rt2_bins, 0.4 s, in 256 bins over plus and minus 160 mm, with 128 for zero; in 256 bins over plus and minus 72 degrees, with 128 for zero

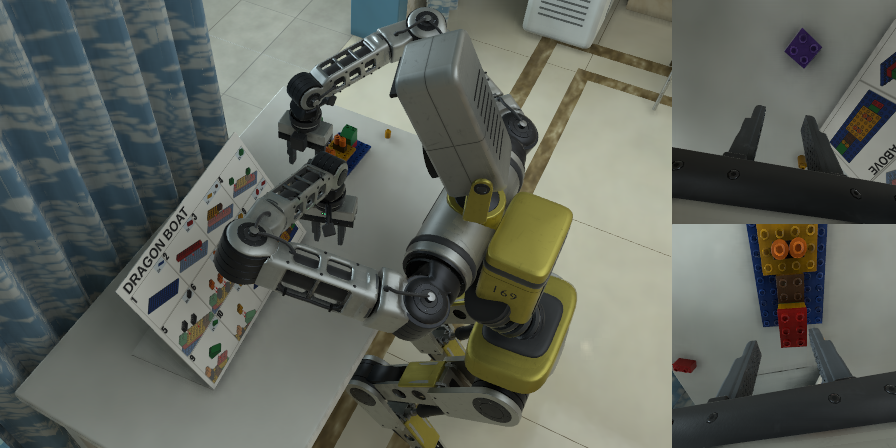R 462 -107 101, 2 4 -100, -100 -9 -3, 53. L 319 40 82, 0 0 -100, 96 29 0, 40. Base. Camera -128 811 1274, 30 -54 -79, -88 -48 0

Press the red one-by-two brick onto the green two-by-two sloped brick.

0 158 139 131 137 115 178 132 128 128 128 128 128 128 163 128 128 128
